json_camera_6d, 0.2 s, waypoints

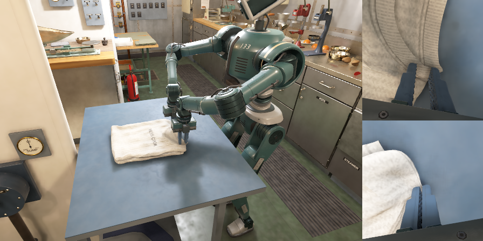R -37 25 1213, 1 85 53, 96 -16 23, 2. L 8 101 1079, -3 85 52, 96 -12 26, 19. Base. Camera 1490, 0 -85 -52
{"right": {"position": [-0.037, 0.025, 1.213], "rotation": [-0.279, -0.504, 0.817, 0.960, -0.157, 0.232], "gripper": 0.002}, "left": {"position": [0.008, 0.101, 1.079], "rotation": [-0.289, -0.507, 0.812, 0.957, -0.124, 0.263], "gripper": 0.019}, "base": [0.000, 0.000, 0.000]}

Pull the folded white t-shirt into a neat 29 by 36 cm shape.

{"right": {"position": [-0.037, 0.027, 1.214], "rotation": [-0.280, -0.503, 0.818, 0.960, -0.157, 0.232], "gripper": 0.001}, "left": {"position": [0.019, 0.100, 1.078], "rotation": [-0.288, -0.508, 0.811, 0.955, -0.093, 0.281], "gripper": 0.048}, "base": [0.000, 0.000, 0.000]}
